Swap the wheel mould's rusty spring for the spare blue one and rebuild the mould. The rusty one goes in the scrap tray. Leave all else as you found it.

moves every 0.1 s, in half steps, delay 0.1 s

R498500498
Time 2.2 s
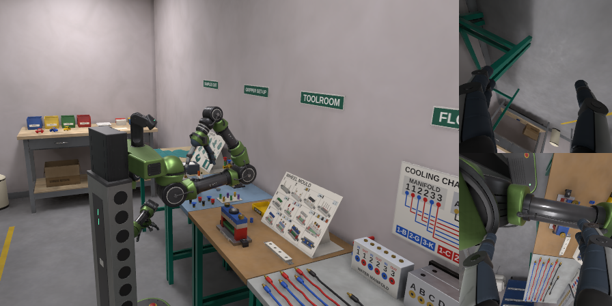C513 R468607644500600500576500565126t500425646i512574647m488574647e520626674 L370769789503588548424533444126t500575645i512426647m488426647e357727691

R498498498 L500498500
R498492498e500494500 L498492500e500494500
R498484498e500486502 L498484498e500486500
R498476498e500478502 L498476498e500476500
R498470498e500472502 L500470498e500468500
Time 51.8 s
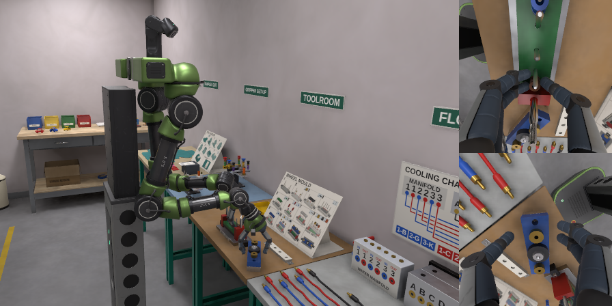C513 R529678577500600500400500508069t500456645i512542647m488543647e426624560 L514682643500600500592500539014t500515645i512485646m488485646e417631666

Lt500496499i500503499m500503499
hold
Lt500496499i500503499m500503499
Lm500504499
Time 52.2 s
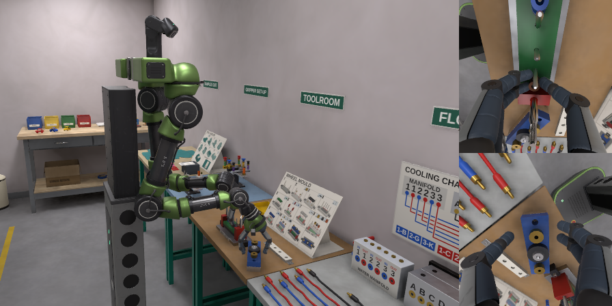C513 R529678577500600500400500508069t500456645i512542647m488543647e426624560 L514682643500600500592500539010t500514645i512488645m488485646e417631666

hold
L498494500
L498484500
L498470500i500501500
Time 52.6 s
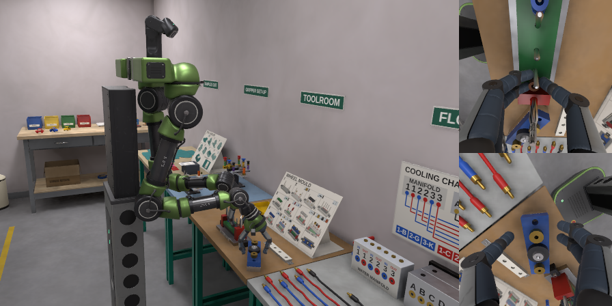C513 R529678577500600500400500508069t500456645i512542647m488543647e426624560 L514681643500600500592500539010t500513645i512489645m488485646e417631666

L498456500m500505499
L498434498
L498408498
L498392500
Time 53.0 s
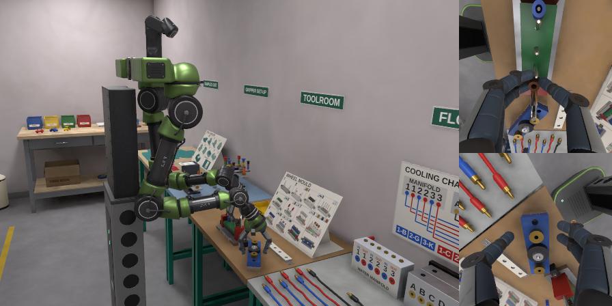C513 R529678577500600500400500508069t500456645i512542647m488543647e426624560 L514671643500600500592500539009t500513645i512489645m488485647e418631665

L498394500
L498418500
L498452500
hold
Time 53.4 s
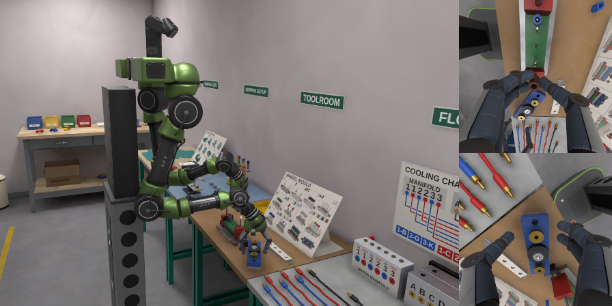C513 R529678577500600500400500508069t500456645i512542647m488543647e426624560 L514656643500600500592500538009t500513645i512489645m488485647e422630664

hold
hold
hold
L511498529
L524498559500498502500
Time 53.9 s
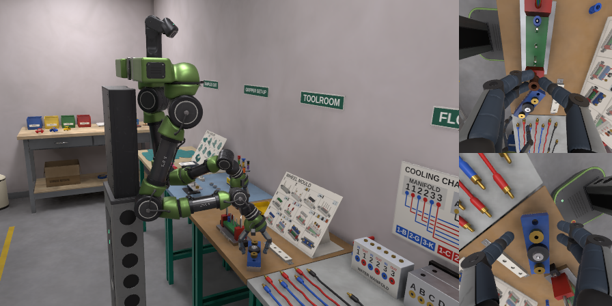C513 R529678577500600500400500508069t500456645i512542647m488543647e426624560 L514655643500600500592500538009t500513645i512489645m488485647e422630664

L538498593500496500500
L545498612500494500500
L551498623500494500500
L552498629500494500500
